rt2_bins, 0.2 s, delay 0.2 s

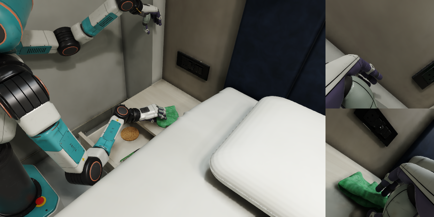R 677 -184 145, 53 -22 -82, 76 -32 57, 37, tips 15 23 121, 21 75 123, 4 75 123, -12 73 119, -28 76 107. L 819 0 512, 26 0 -97, -97 0 -26, 60, tips 15 -10 122, 21 -85 123, 4 -85 123, -12 -86 120, -27 -87 105. Camera 28 -778 1035, 55 48 -69, 69 -73 4

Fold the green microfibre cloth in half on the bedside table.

0 127 129 130 128 128 128 135 128 127 128 128 128 128 128 128 128 128 128 128 128 128 128 128 128 128 128 128 128 90 128 128 128 128 128 128 128 128 128 128 128 128 128 128 128
